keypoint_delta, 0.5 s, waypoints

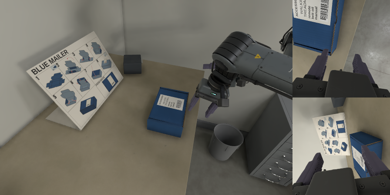R 281 424 639, -93 24 28, 23 97 -7, 90. L 208 446 444, -21 98 6, 93 22 -28, 58. Base. Camera 582, 1 66 75, 100 -2 0

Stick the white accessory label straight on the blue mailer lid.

R523478616499495501500504501 L546470387537508489469494509
